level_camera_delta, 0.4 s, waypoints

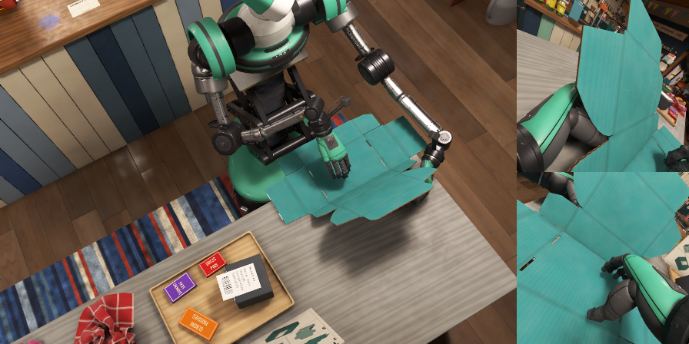R 122 1495 770, 4 100 1, 49 -1 -87, 84, tips 15 0 125, 21 95 126, 5 102 127, -12 93 122, -28 94 107. L 301 1495 653, -91 31 -27, -26 6 96, 47, tips 15 -16 125, 21 -77 126, 4 -78 125, -12 -78 122, -26 -80 109. Base. Camera 2395, -8 89 44, 100 9 0

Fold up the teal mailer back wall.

R430469448498496497507t500494500i500504500m499498498r500506500l500505498 L499500501500500500501t500500500i500500500r500500500l498500500
